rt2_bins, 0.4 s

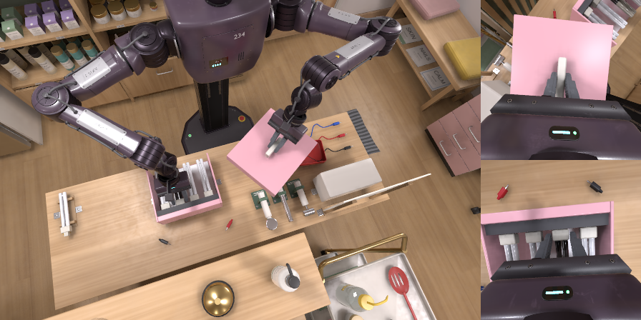R 469 -311 81, 39 -3 -92, -7 -100 0, 36. L 443 50 222, 23 -41 -89, -88 -48 0, 16. Base. Camera 695 -216 1035, -29 16 -94, 37 93 5

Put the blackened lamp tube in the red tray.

0 126 128 128 128 128 128 255 128 128 128 128 128 128 254 128 128 128
